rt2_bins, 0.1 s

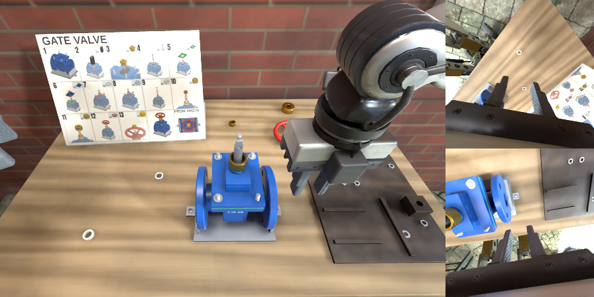R 294 -133 188, 0 0 -100, 6 -100 0, 27. L 301 284 273, 0 0 -100, 87 50 0, 43. Base. Head 0 49. Camera 118 0 476, 66 0 -75, 0 -100 0

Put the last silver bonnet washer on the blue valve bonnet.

0 128 109 119 129 128 160 192 128 128 128 128 128 128 156 128 128 128 128 128
